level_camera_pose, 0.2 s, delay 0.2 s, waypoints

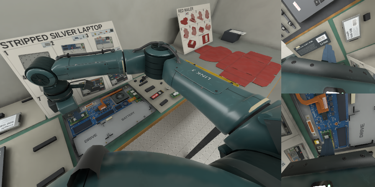R -248 373 241, -1 100 1, 61 1 -79, 0. L -462 290 114, 0 100 0, 4 0 100, 0. Base. Head -20 46. Camera 401, 0 72 70, 100 0 0
R438593310499600501561501421000 L384572278500600500504500600000 B500500500 E500500

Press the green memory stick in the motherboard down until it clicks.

R438598310500600500562500421000 L384573279500600500504500600000
